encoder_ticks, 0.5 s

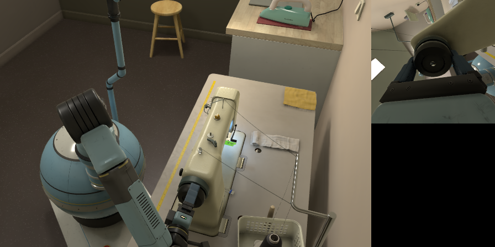R joints 16 45 18 96 48 109 140, 705 131 215, -66 75 0, -16 -14 -98, 86. Camera 1262 -228 1122, -63 39 -67, 52 85 0
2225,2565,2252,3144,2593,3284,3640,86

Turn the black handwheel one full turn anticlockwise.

2308,2592,2376,3144,2551,3231,3376,70
